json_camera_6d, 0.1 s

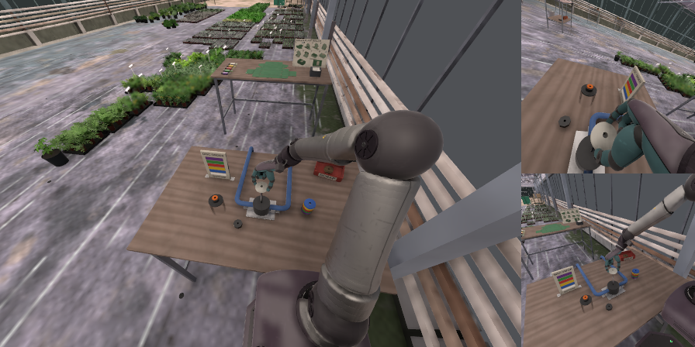R 3 51 736, -14 82 56, -87 -37 33, 31, tips 16 13 124, 15 75 125, 7 44 63, -10 42 56, -22 42 51. Base. Camera 777, 0 -66 -75
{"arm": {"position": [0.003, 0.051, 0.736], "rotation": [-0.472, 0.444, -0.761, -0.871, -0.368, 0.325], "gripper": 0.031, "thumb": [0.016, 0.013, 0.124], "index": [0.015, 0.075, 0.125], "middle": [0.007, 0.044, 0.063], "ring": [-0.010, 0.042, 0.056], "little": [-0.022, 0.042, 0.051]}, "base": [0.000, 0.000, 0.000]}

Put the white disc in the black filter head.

{"arm": {"position": [0.002, 0.063, 0.750], "rotation": [-0.472, 0.445, -0.761, -0.871, -0.368, 0.325], "gripper": 0.016, "thumb": [0.016, 0.032, 0.122], "index": [0.017, 0.057, 0.121], "middle": [0.007, 0.044, 0.063], "ring": [-0.010, 0.042, 0.056], "little": [-0.021, 0.041, 0.051]}, "base": [0.000, 0.000, 0.000]}
